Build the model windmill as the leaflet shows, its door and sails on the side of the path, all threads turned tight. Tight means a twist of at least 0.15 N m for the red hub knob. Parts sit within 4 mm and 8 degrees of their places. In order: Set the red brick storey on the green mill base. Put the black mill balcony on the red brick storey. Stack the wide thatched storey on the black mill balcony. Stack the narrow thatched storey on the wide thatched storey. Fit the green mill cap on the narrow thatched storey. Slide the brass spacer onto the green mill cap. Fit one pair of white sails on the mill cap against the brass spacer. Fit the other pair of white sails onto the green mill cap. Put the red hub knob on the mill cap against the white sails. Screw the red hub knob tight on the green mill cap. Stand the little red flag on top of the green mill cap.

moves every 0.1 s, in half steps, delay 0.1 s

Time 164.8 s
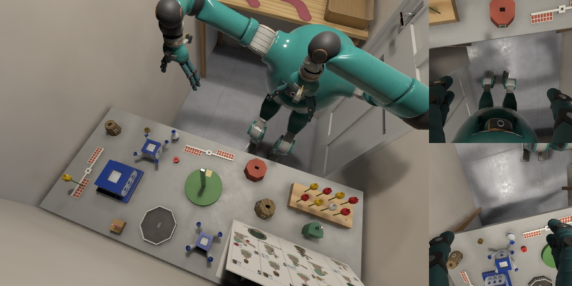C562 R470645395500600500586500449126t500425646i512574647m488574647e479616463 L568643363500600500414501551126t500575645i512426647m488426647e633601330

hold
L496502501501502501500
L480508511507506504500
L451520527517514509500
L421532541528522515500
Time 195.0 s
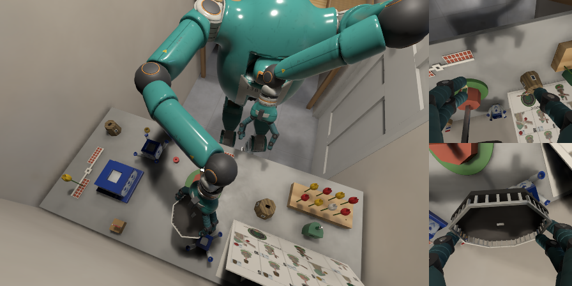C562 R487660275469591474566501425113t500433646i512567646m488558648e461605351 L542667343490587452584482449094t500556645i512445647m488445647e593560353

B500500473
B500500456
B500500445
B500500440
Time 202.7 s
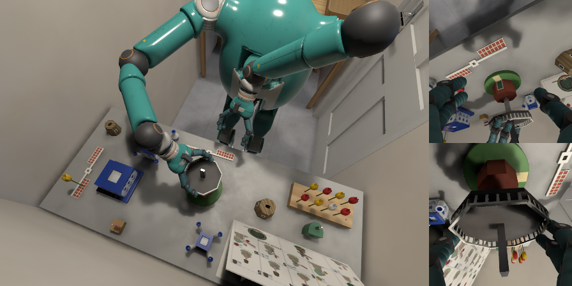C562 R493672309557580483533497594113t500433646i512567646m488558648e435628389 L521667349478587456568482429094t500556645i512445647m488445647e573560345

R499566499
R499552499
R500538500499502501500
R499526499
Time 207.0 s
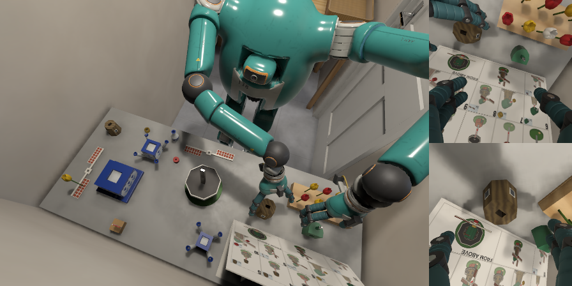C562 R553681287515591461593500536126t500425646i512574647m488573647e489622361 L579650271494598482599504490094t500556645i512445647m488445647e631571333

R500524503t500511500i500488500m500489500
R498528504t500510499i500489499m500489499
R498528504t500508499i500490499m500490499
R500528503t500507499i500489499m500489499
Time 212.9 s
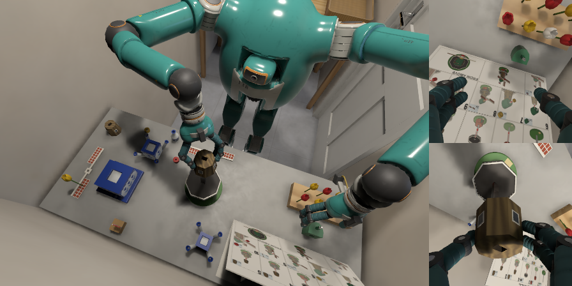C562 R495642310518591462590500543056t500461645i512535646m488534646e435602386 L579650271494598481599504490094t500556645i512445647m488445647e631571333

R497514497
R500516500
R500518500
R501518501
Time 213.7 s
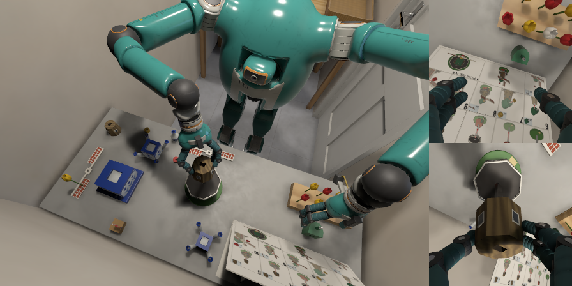C562 R494648309518591462590500543056t500461645i512535646m488534647e435605387 L579650271494598482599504490094t500556645i512445647m488445647e631571333

hold
R500524500
R499550499
R499572499
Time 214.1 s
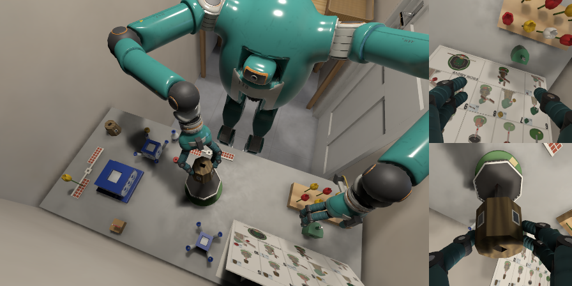C562 R494655309518591462590500543056t500462645i512536646m488534647e435608387 L579650271494598482599504490094t500556645i512445647m488445647e631571333

R499580499
R499582499
R499572499e500532503
R499560499e501524501
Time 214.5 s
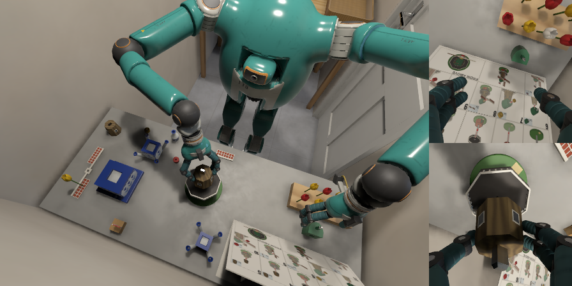C562 R494670309518591462590500543056t500462645i512536646m488535647e434616387 L579650271494598481599504490094t500556645i512445647m488445647e631571333

R499550499
R499538499
R499526499
R500512497
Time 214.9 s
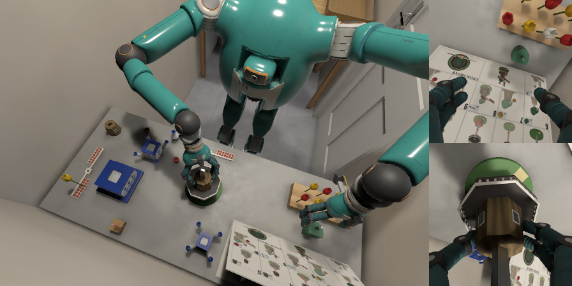C562 R494679309518591462590500543056t500462645i512536646m488535647e435621388 L579650271494598481599504490094t500556645i512445647m488445647e631571333

R500504497500502500500
hold
R499502499
Rt500512498i500491499m500490498
Rt500504500i500497500m500496500
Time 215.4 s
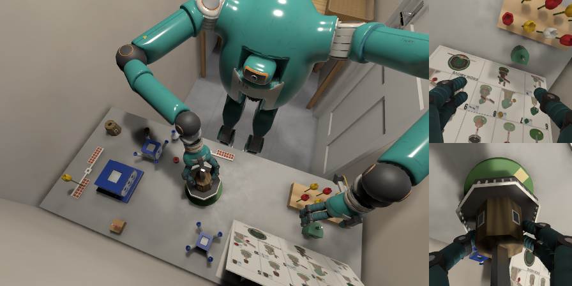C562 R494679309518591462590500543060t500460645i512538646m488537647e435621388 L579650271494598482599504490094t500556645i512445647m488445647e631571333

R499500499t500499500i500501500m500501500
Rt500498500i500502500m500502500
R499496501t500497500i500503500m500503500
R496482507t500496500i500504500m500504500
R494466514t500492500i500508500m500509500
R491448522t500494500
R486438529501502499500
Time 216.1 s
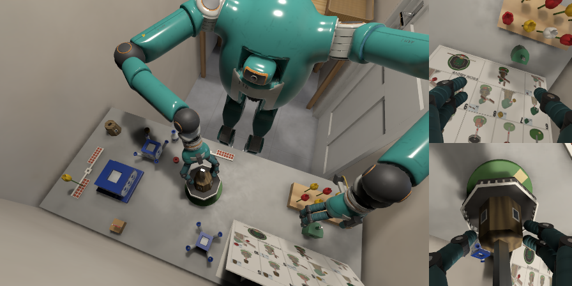C562 R493672312518591462591500542073t500454645i512544647m488544647e432617390 L579650271494598482599504490094t500556645i512445647m488445647e631571333

R469446537507518496500
R450464541513536491500
R429480538516546488500
R414490537519552488500e468478551
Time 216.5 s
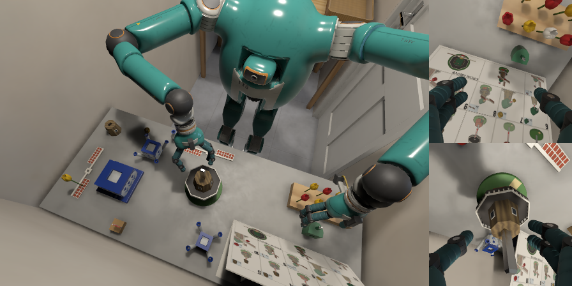C562 R484663319515592464597493525076t500453645i512546646m488546647e426612398 L579650271494598482599504490094t500556645i512445647m488445647e631571333

R405500531520554489500e474480549
R404504521519554491500
R406508511517554489500
R409512505516554491500
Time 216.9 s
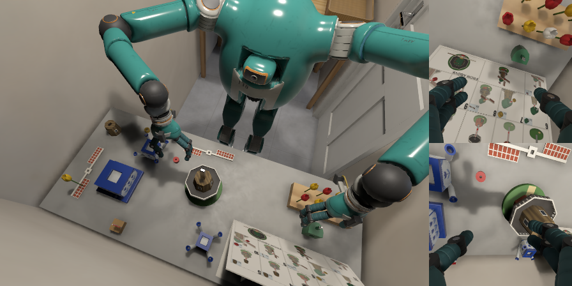C562 R464663325510596472597485483076t500453645i512546646m488546647e422609407 L579650271494598481599504490094t500556645i512445647m488445647e631571333

R412514500516554493500
R414514495516554496500
R418516494514554498500
R422516493511556498500
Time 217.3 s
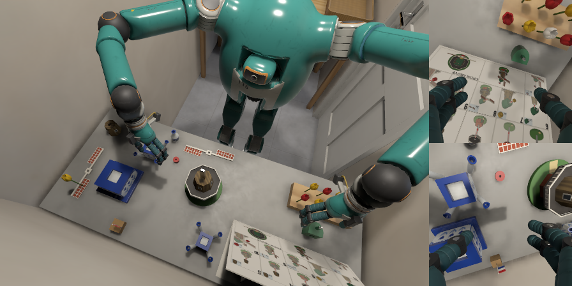C562 R444667325505598481581485443076t500453645i512546646m488546647e421609408 L579650271494598481599504490094t500556645i512445647m488445647e631571333

R424516497511556498500
R425518504511556500500e503498492
R427518510510556502500e502496493
R430516516510556502500
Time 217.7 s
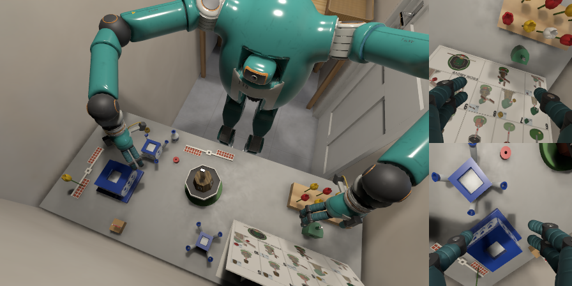C562 R427670326500599489549490414076t500453645i512546646m488546647e422610407 L579650271494598482599504490094t500556645i512445647m488445647e631571333

R431516529510556502500
R432516541508556503500
R433516554508556506500
R434516567507556507500
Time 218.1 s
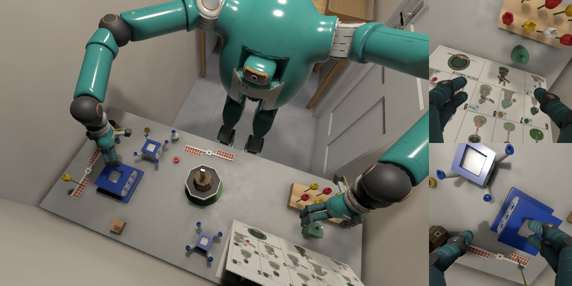C562 R410674335494600498503498400076t500453645i512546646m488546647e420610410 L579650271494598481599504490094t500556645i512445647m488445647e631571333

R436516584507554507500
R440514594504552507500
R450516593504546507500
R460516586504538507500e488480560
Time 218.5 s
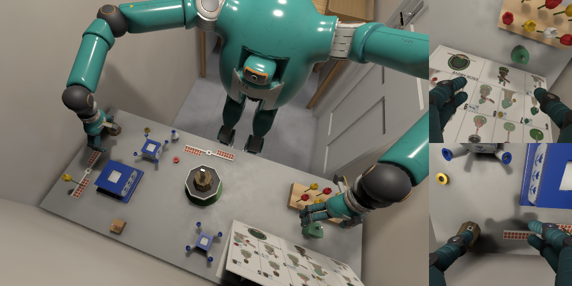C562 R397678354489599505465500406076t500453645i512546646m488546647e416608424 L579650271494598481599504490094t500556645i512445647m488445647e631571333

R468516574503532506500
R474518566503528506500
R481522550501520504500
R487524534501514501500
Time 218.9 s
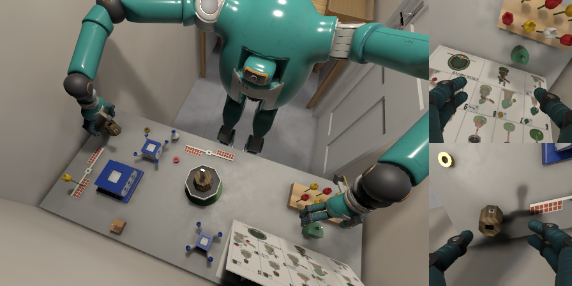C562 R391682369486599509446500416076t500453645i512546646m488546647e415605434 L579650271494598481599504490094t500556645i512445647m488445647e631571333

R495516515501508501500
R498506504
hold
hold
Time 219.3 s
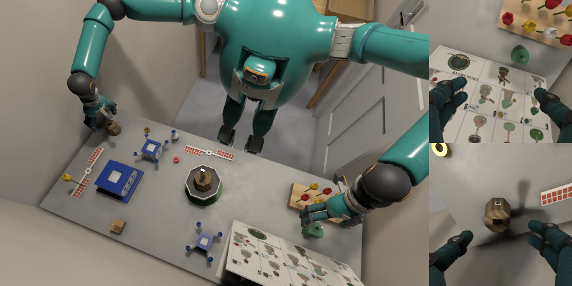C562 R391684371486598510443500418076t500453645i512546646m488546647e415606435 L579650271494598482599504490094t500556645i512445647m488445647e631571333

R503500503500508500500
R503502506500514500500
R503520506501512499500
R503540503
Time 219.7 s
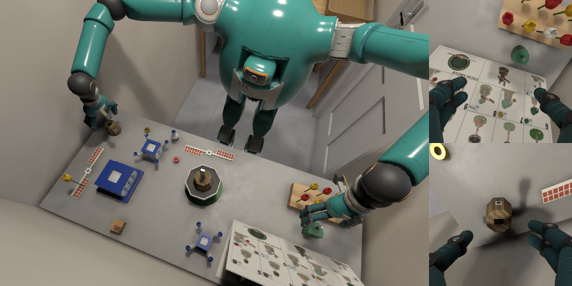C562 R391687372487598511437501422076t500453645i512546646m488546647e415606435 L579650271494598481599504490094t500556645i512445647m488445647e631571333

R501548501500502500500
R500546500
R500538500
R500530500
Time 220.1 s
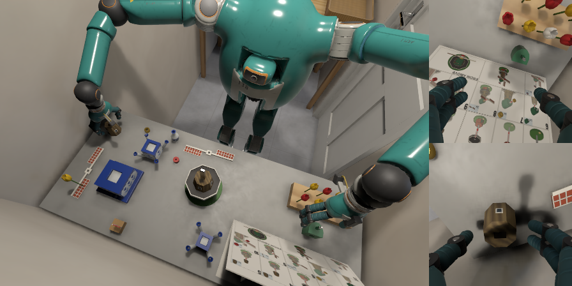C562 R391696372487598511437501423076t500453645i512546646m488546647e415611433 L579650271494598482599504490094t500556645i512445647m488445647e631571333

R500514500
R500504500
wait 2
Rt500504500i500496500m500496500
Rt500505500i500495500m500495500
Rt500505500i500495500
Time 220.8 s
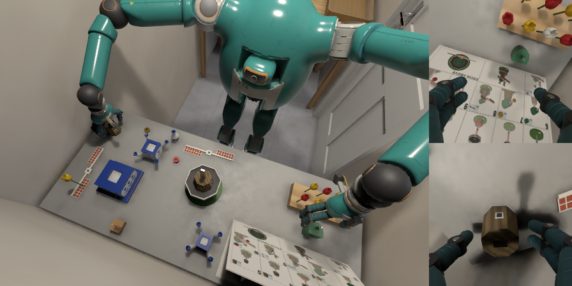C562 R391697372487598511437500423073t500454645i512545646m488545647e415612433 L579650271494598481599504490094t500556645i512445647m488445647e631571333

Rt500505500i500495500m500495500
Rt500505500i500495500m500495500
Rt500505500i500495500m500495500
Rt500505500i500495500m500495500
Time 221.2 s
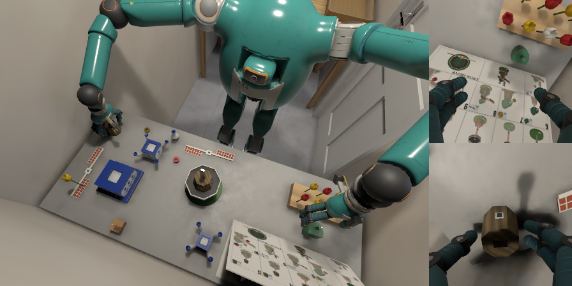C562 R391697372487598511437500422062t500460645i512539646m488539647e415612433 L579650271494598482599504490094t500556645i512445647m488445647e631571333

Rt500505500i500495500m500495500
Rt500505500i500495500m500495500
Rt500505500i500495500m500495500
Rt500505500i500495500m500495500
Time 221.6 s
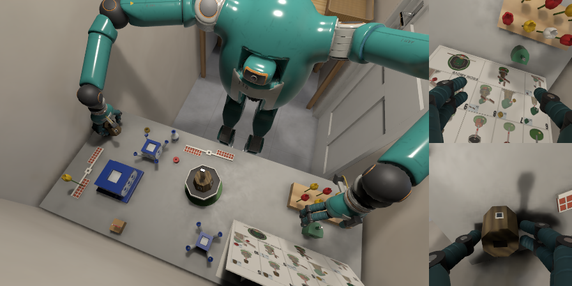C562 R391697372487598511437500422051t500466645i512534647m488534647e415612433 L579650271494598482599504490094t500556645i512445647m488445647e631571333

Rt500505500i500495500m500495500
Rt500500499i500499500m500495500
Rt500503500i500498500m500498500
Rt500509498i500494499m500494499
Rt500516497i500489498m500491498
R500498500t500517495i500488497m500489497
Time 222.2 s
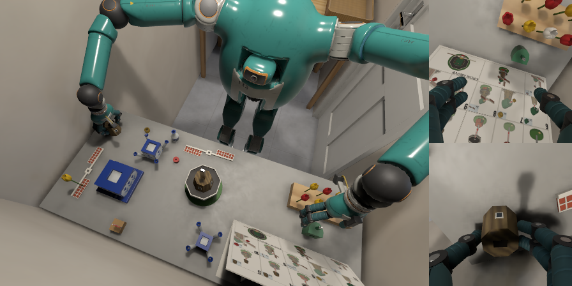C562 R391697372487598511437500423044t500470645i512531647m488530647e415612433 L579650271494598482599504490094t500556645i512445647m488445647e631571333

R500482500i500487497m500487497
R500464497500502500500t500516496i500486497
R506446486500508500500
R517438471499516499500
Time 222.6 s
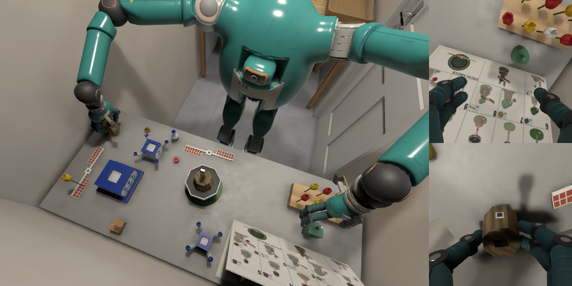C562 R392690371487598512435500424042t500470645i512530647m488529647e415609433 L579650271494598481599504490094t500556645i512445647m488445647e631571333

R533436447499524499500e506484462
R551438425499530499500
R564440416499534499500
R575444422499536499500
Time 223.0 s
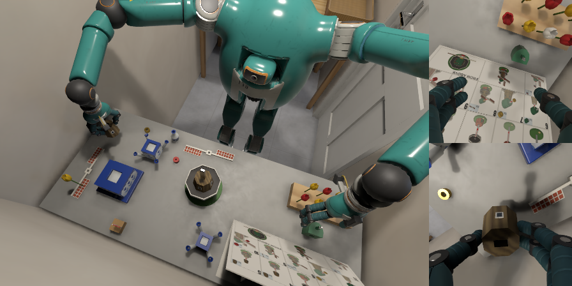C562 R404675354491599513418500443042t500470645i512530647m488529647e417607422 L579650270495598482599504490094t500556645i512445647m488445647e631571333

R585442429499536499500
R594444440500538500500
R601448450500540500500
R603448458500540500500e522482453
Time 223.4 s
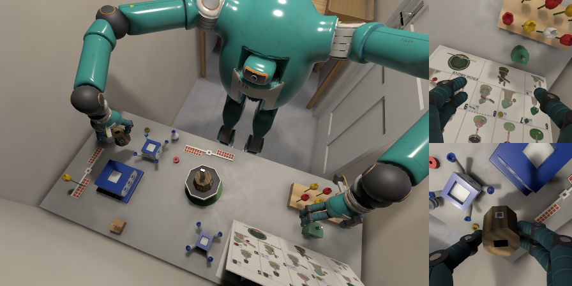C562 R422664343494599514406500465042t500470645i512530647m488529647e421606409 L579650271495598482599504490094t500556645i512445647m488445647e631571333

R607450466500540500500e523480454
R610452471501540499500e526484454
R611454473501540499500e529486452
R611456470501538499500e533484447
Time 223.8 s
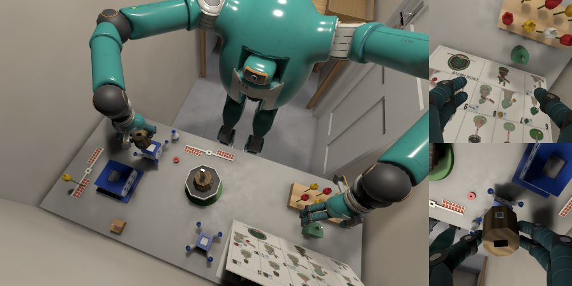C562 R446654336499599515400500495042t500470645i512530647m488529647e427602399 L579650271494598481599504490094t500556645i512445647m488445647e631571333

R612458467501536499500e542484442
R609458461501534499500e552468441
R606460453503530500500e563464436
R601468447503528500500e570476432
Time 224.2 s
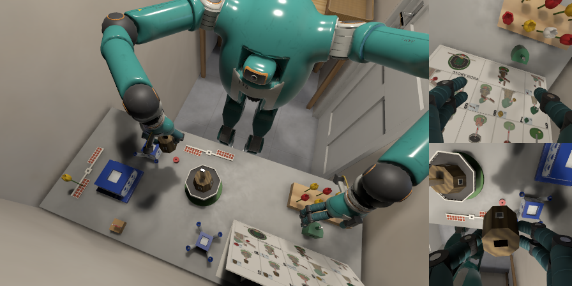C562 R473644326503599517402500522042t500470645i512530647m488529647e438596385 L579650271494598482599504490094t500556645i512445647m488445647e631571333

R591474442501522499500
R579476441500516500500
R564488443500510500500
R553496448
